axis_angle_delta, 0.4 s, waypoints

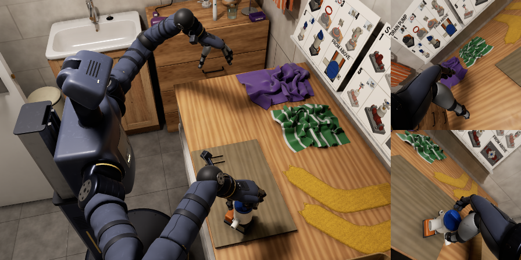R 476 -245 148, 1 -1 -100, 99 14 1, 68, tips 15 5 125, 24 88 125, 6 88 125, -10 40 66, -21 39 60. L 489 299 290, 0 0 -100, -100 0 0, 96, tips 15 12 123, 21 -106 124, 4 -106 125, -13 -107 122, -28 -104 102. Camera 307 -770 1050, 5 69 -72, 99 -14 -6

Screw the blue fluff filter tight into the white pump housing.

right position: 0.0 -0.1 0.0; rotation: 0.01 0.01 1.00 39.1; gripper: 6.9; thumb: 0.0 0.0 0.0; index: 0.0 0.1 0.0; middle: 0.0 0.0 0.0; ring: 0.0 0.0 0.0; little: 0.0 0.1 -0.1
left position: 0.0 0.0 -0.1
